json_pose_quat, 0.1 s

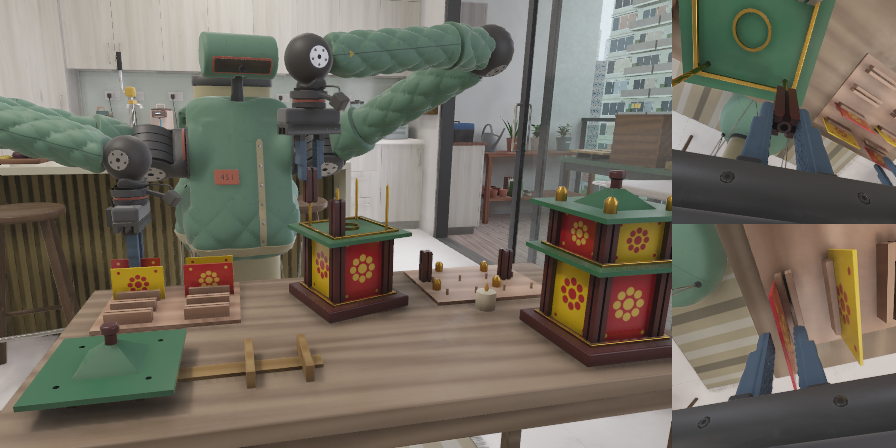R 494 -246 827, 0 0 -100, 99 -10 0, 20. L 595 89 1010, -1 1 -100, 25 -97 -1, 21. Camera 1490 -108 1115, -94 26 -22, 27 96 1
{"right": {"position": [0.494, -0.246, 0.827], "rotation": [0.002, 0.742, 0.671, 0.001], "gripper": 0.020}, "left": {"position": [0.595, 0.089, 1.010], "rotation": [0.003, -0.992, -0.123, 0.004], "gripper": 0.021}}

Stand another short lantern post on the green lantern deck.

{"right": {"position": [0.494, -0.247, 0.825], "rotation": [0.002, 0.742, 0.670, 0.001]}, "left": {"position": [0.596, 0.089, 0.975], "gripper": 0.000}}
